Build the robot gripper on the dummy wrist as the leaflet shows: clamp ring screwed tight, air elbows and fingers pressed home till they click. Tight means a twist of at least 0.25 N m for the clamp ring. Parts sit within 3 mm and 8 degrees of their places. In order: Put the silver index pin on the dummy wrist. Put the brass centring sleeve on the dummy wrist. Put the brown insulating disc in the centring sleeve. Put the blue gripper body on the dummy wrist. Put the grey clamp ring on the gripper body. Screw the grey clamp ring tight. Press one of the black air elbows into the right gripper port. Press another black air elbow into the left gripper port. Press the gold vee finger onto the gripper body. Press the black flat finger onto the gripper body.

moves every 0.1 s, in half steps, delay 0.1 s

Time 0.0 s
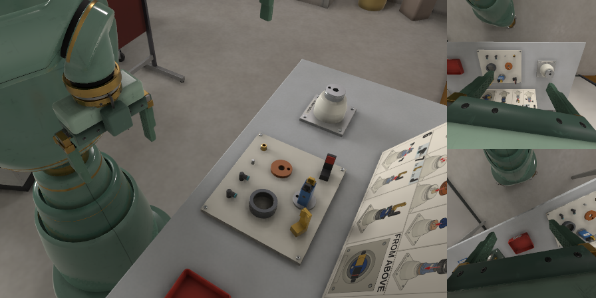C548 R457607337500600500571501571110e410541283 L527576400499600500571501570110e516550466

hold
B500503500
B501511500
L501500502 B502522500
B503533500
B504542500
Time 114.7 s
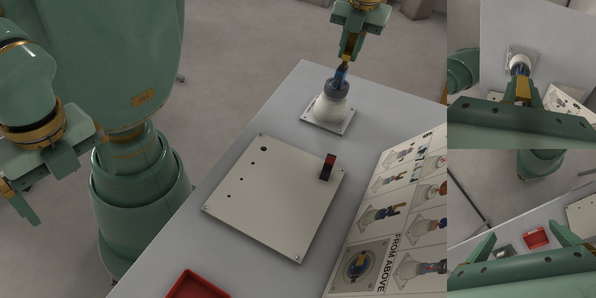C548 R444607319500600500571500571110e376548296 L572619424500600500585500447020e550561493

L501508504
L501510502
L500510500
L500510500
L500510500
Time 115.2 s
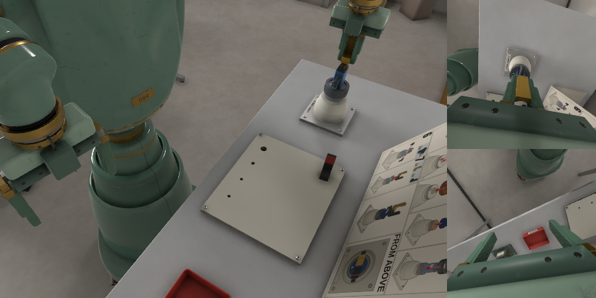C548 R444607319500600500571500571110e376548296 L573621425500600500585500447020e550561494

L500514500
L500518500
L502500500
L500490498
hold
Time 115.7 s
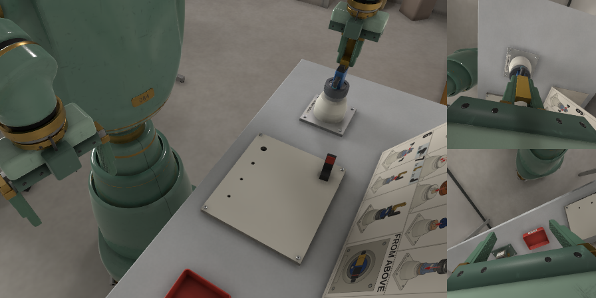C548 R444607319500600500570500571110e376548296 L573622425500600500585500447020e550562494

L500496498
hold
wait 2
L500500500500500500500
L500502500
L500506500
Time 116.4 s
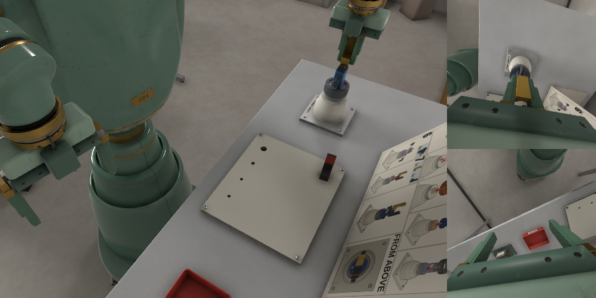C548 R444607319500600500571500571110e376548296 L572622425500600500585500447020e550561494

L500506498
L500506498
L500504500
L500504500
hold
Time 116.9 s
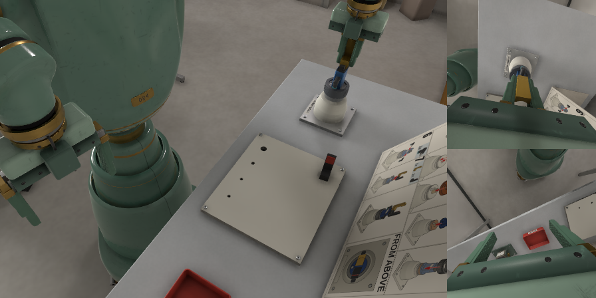C548 R444607319500600500571500571110e376548296 L573623425500600500585500447020e550562494

L500502500
L500504498
hold
L500504500
L500504500
L500506500500500500500
hold
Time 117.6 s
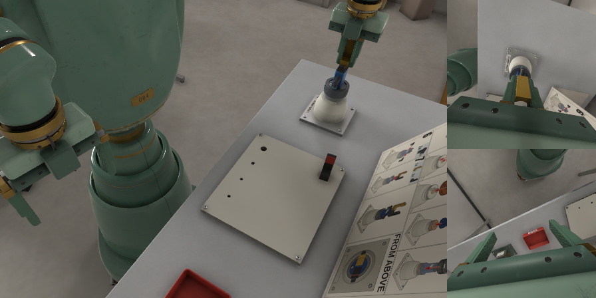C548 R444607319500600500571500571110e376548296 L572624425500600500585500447020e550562494

L498508500498500500500
L498510500498500501500
L498512500
hold
L498514500500500502500
L500514500502498500500
L500512502
L502500500500500500500
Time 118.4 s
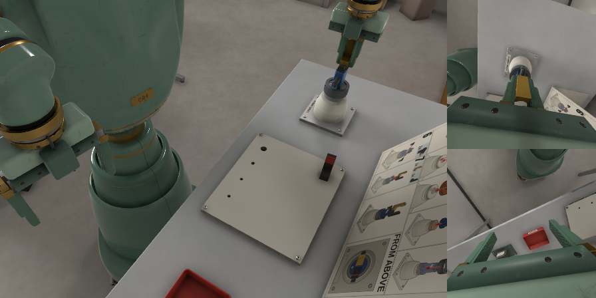C548 R444607319500600500571500571110e376548296 L572624425500600500585500447020e550562494

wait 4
L502498500
L502496500
hold
hold
hold
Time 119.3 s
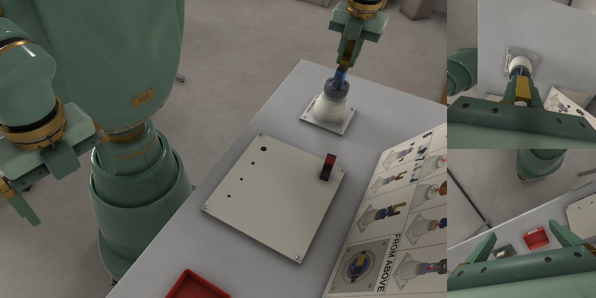C548 R444607319500600500571500571110e376548296 L572624425499600500585500447020e550562494

L502498500500500500516
L502500500
hold
hold
L498500500
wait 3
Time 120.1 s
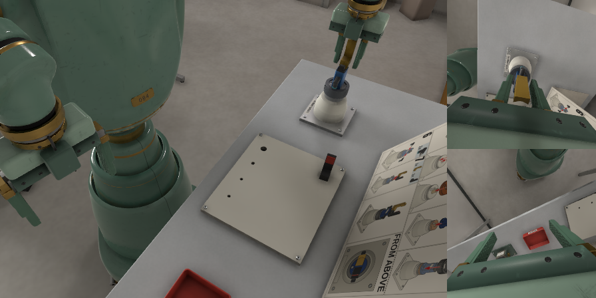C548 R444607319500600500571500571110e376548296 L573624425499600500585500447036e550562494

L500484502
L500466502
L500448500
L500438500500498500500
L500436498500492500500
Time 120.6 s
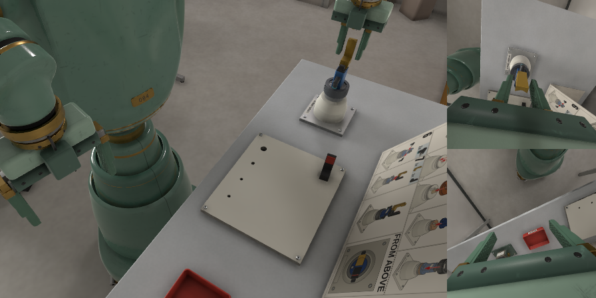C548 R444607319500600500571500571110e376548296 L573616425500600500585500447036e550561494

L498442493500482500500
L493460478500460500500
L489480460500440500500
L486498449500430500500
L485510447500428500500
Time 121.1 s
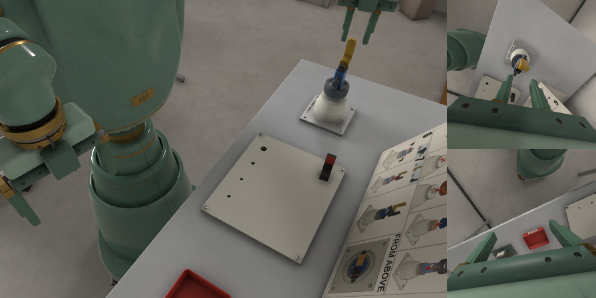C548 R444607319500600500571500571110e376548296 L571605419500600500598500478036e552558491

L485516447500426502500
L485518447498426500500
L486520449498426500500
L486522449498426500500
L486524451498426500500
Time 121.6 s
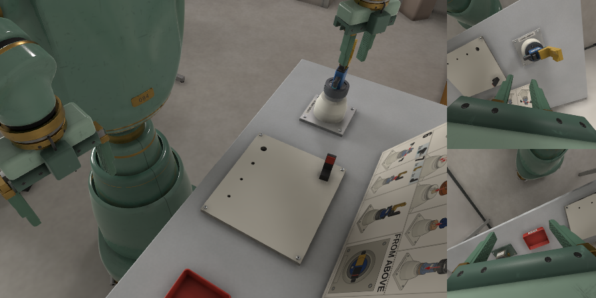C548 R444607319500600500571500571110e376548296 L568610406500600500590500543036e556559479

L486526451500426500503e511496457
L486526451500426500500
L486526451498426500500
L485526453498426500500
L487528453498426500500
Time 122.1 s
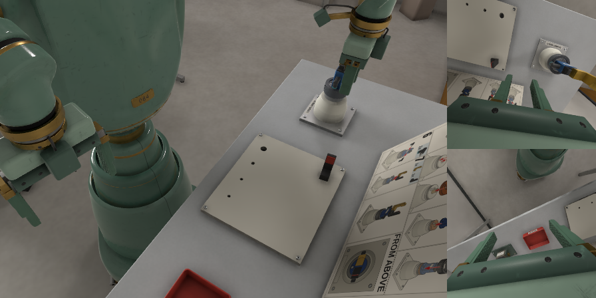C548 R444607319500600500571500571110e376548296 L564617393500600500544500590039e559559466

L487530453498426500500
L485532453498426500500
L485532455498426500500
L487532455498426500500
L488532458498426500500
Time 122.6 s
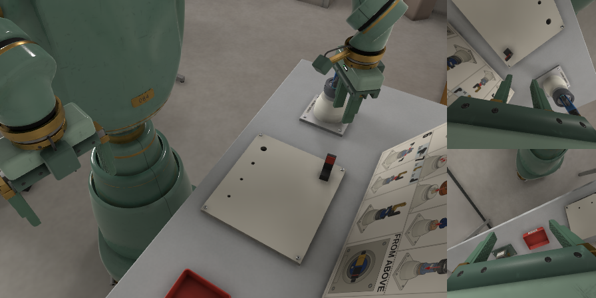C548 R444607319500600500571500571110e376548296 L560626380500600500479500598039e559560454

L488536458500426500500
L487538460500428500500
L485540463498430501500e491496452
L485534471498442501500e489446446
L490526481498458500500e483408438
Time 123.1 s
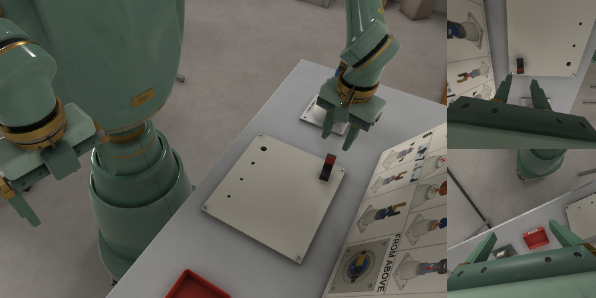C548 R444607319500600500571500571110e376548296 L557636370499600500424499565039e558561441

L497522489500464500500e474408432
L500520492500470500500e472436439
L503522497498478500500e479466460
L502520500498488500500e489488479
L500510502e496498491
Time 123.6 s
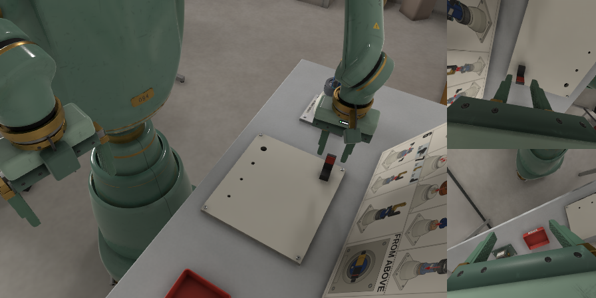C548 R444607319500600500570500571110e376548296 L557642367500600500409500542039e552544426

Le500504498
hold
hold
hold
hold
hold
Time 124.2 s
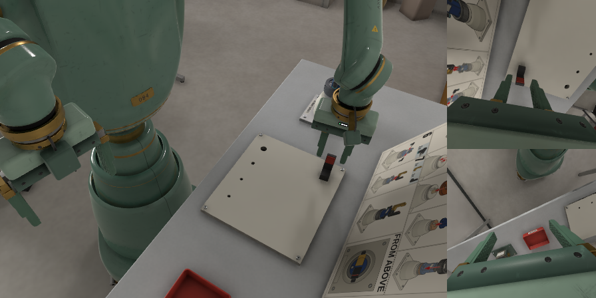C548 R444607319500600500571500571110e376548296 L557643367500600500409500541039e552544425

L501518504
L502536507
L502550507502500499500
L501552504
L500552502
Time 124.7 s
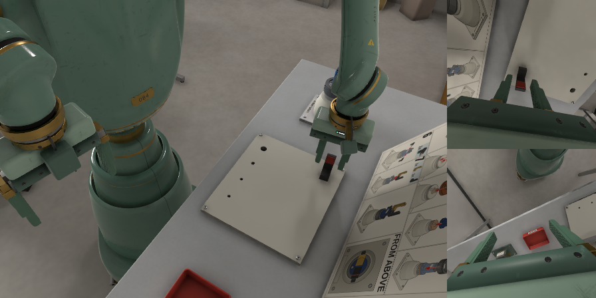C548 R444607319500600500571500571110e376548296 L557651368500600501409500541039e552548424

L500546502498500500500
L500532502
L500518500
L500506500
hold
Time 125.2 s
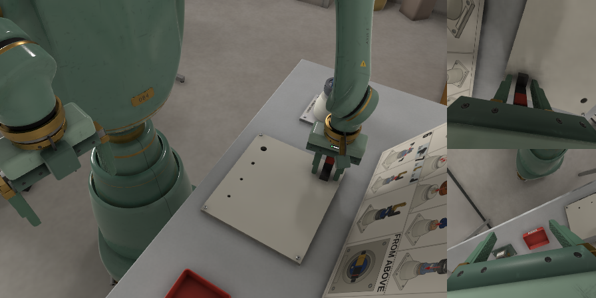C548 R444607319500600500571500571110e376548296 L557659368500600500409500541039e551556422

hold
hold
L500496500
L500494500
hold
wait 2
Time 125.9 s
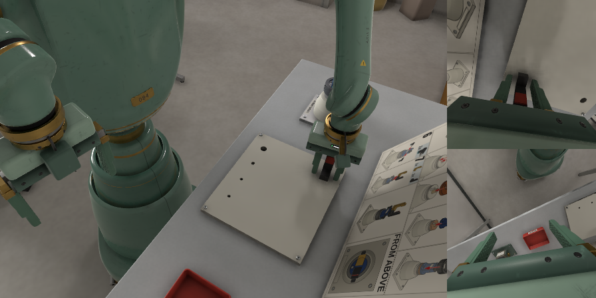C548 R444607319500600500571500571110e376548296 L557659368500600500409500541039e551555422

L500498500500500500461
hold
hold
hold
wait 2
L500484502500508500500
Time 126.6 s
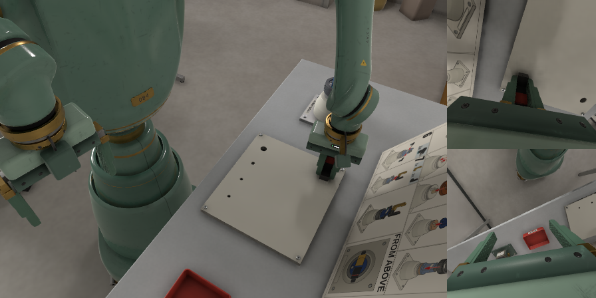C548 R444607319500600500571500571110e376548296 L557659368500600500409500541019e551555422

L499466504500520500500
L501454511500540500500e514482533
L501454519500560500500e521494549
L506452524500570500500e523502557
L507454529502574500500
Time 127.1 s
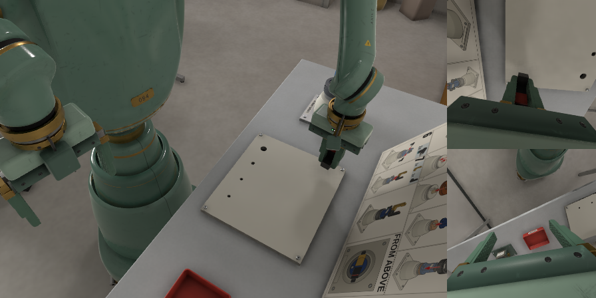C548 R444607319500600500571500571110e376548296 L558650371501600500428501569020e554552428

L506456533502574500500e515500553
L506456534502574500500e514504559
L508458535500574500500e511498554
L507460537500574500500e508492551
L505460536502574500500
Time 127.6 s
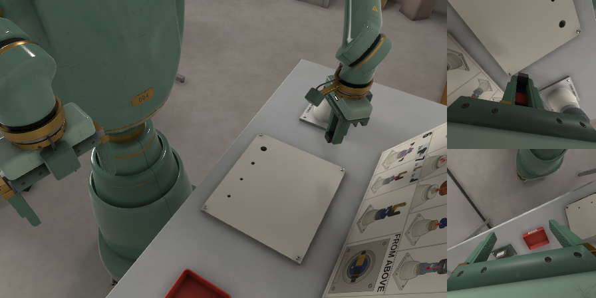C548 R444607319500600500571500571110e376548296 L560638379501600499487501599020e558552443

L507458537502574500500
L507460539502574500500
L507462539502574500500
L506464541502574500500
L507462539500576500500
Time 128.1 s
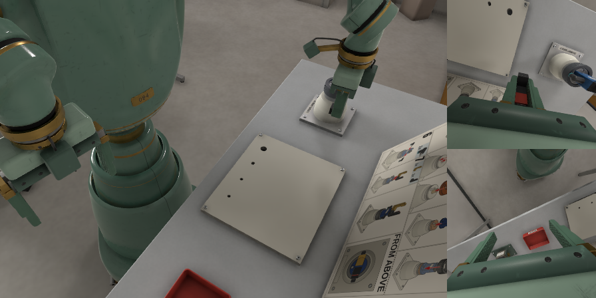C548 R444607319500600500571500571110e376548296 L561628389500600500551500586020e559550457

L508462541500576500500
L508464541502574500500
L508466543502574500500
L508466543502574500500
L508466543502574500500
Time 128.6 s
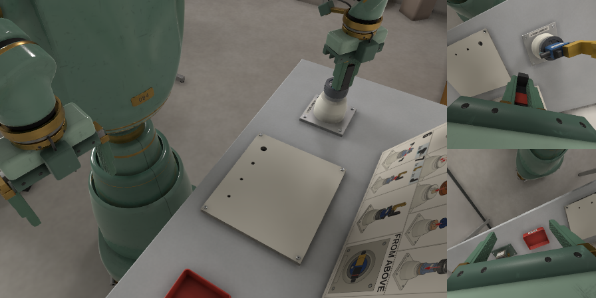C548 R444607319500600500571500571110e376548296 L563619400500600499594500535020e558549470

L507470545502574499500
L509474548502574499500
L509478548502574500500
L508492543502568500500
L506506534500560500500
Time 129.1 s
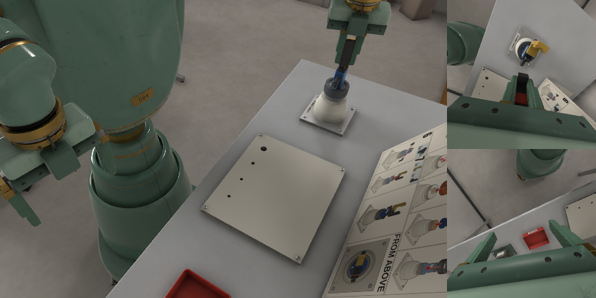C548 R444607319500600500571500571110e376548296 L566612412500600500595500469020e555551482

L503518519500540500500
L500524508500518500500
L500516502
hold
L500500500500500500500
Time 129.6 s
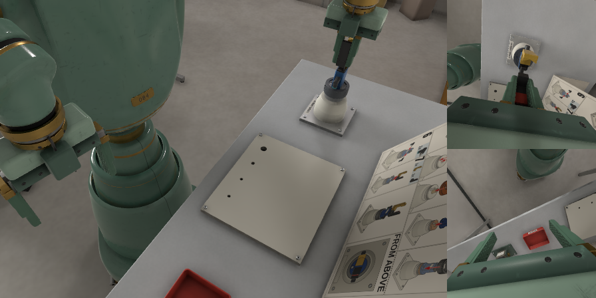C548 R444607319500600500571500571110e376548296 L566616415500600500585500447019e553553487

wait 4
L500500502
L502502507
L504502509
L504504509
L504504509
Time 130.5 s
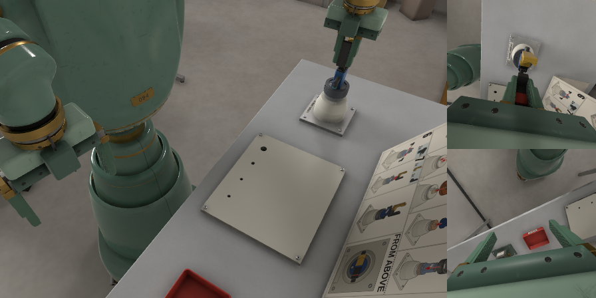C548 R444607319500600500571500571110e376548296 L567617416500600500585500447019e553554487

L504506507500498500500
L502506507
L501508504
L500510502
L500510500
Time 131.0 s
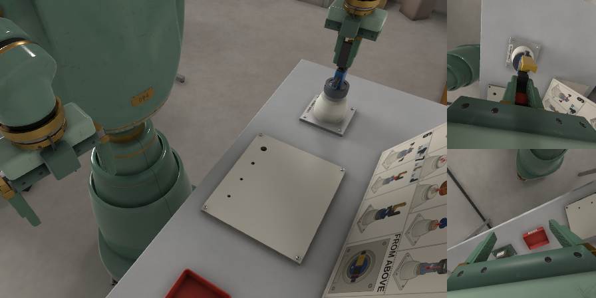C548 R444607319500600500571500571110e376548296 L568618418500600500585500448019e552554489

L500510500
L500510500
L500510502
L500510502
L500510502
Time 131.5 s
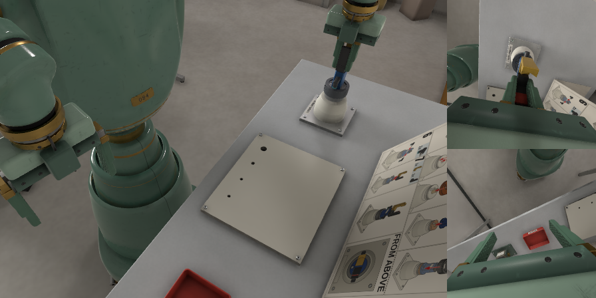C548 R444607319500600500571500571110e376548296 L568621418500600500585500448019e553555488

L500510502
L500508502
hold
hold
L500500502
L500494502
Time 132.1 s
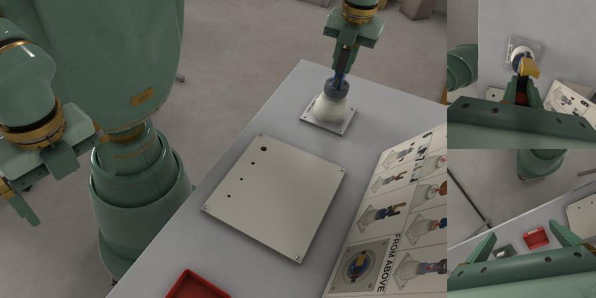C548 R444607319500600500571500571110e376548296 L568622418500600500585500448019e553556488

hold
hold
hold
L500496500502500499516
L500498500
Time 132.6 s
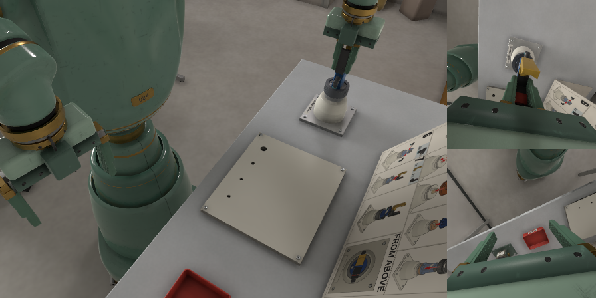C548 R444607319500600500571500571110e376548296 L568622418500600500585500448022e553556488

hold
L498500501500500500500
hold
L500500500
L500500500
hold
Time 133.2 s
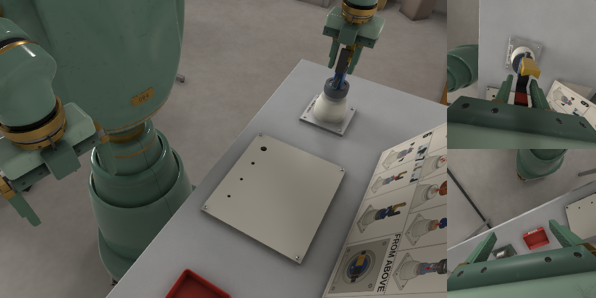C548 R444607319500600500571500571110e376548296 L568622418500600500585500448035e553556488

hold
L500484500e500490502
L500470500e499482504
L500452500e496484507
L500442502500500500503e499484506
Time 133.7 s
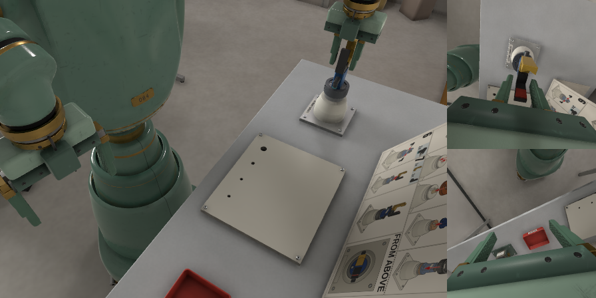C548 R444607319500600500571500571110e376548296 L568619418500600500585500448035e553554488

L500436502
L495440503500500500511
L481446512
L459458525500500500516
L436474540
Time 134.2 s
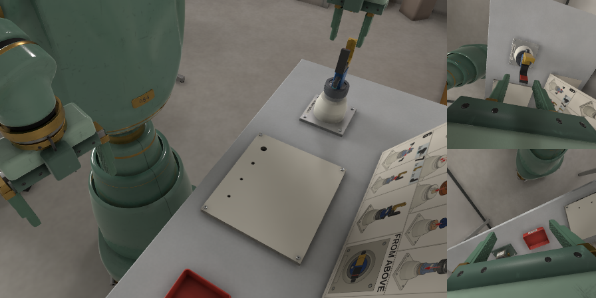C548 R444607319500600500571500571110e376549295 L565604419500600500585499448062e551550490

L420488546502500500512
L420496548
L430500542501500502504
L449500530
L468500519
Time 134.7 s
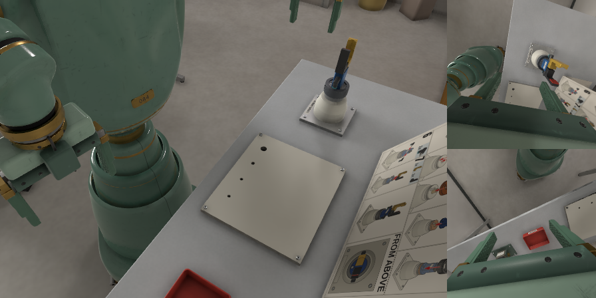C548 R444607319500600500571500571110e376549295 L547601430501600500585499448080e545554502

L483500508
hold
L498500501500500500500
hold
L500498500
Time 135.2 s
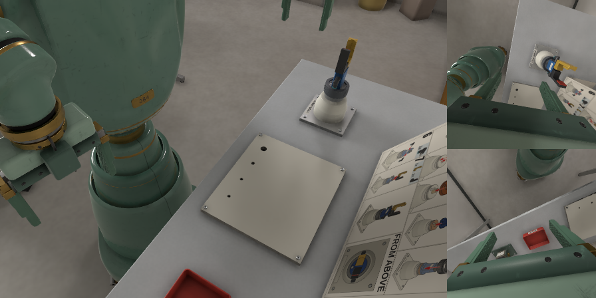C548 R444607319500600500571500571110e376549295 L544601432500600500585500448080e543555504

hold
hold
hold
hold
hold
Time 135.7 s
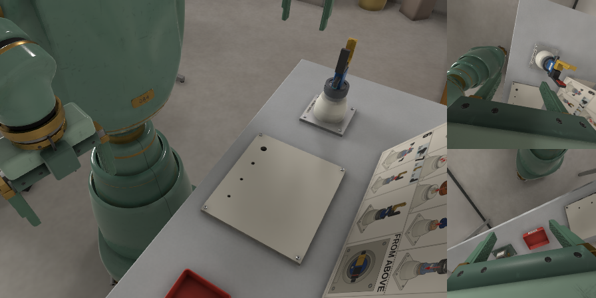C548 R444607319500600500571500571110e376549295 L544601432500600500585500448080e543555504

hold
hold
hold
hold
hold
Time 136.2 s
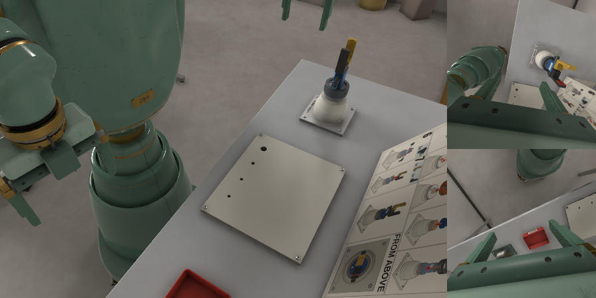C548 R444607319500600500571500571110e376549295 L544601432500600500585500448080e543555504

done
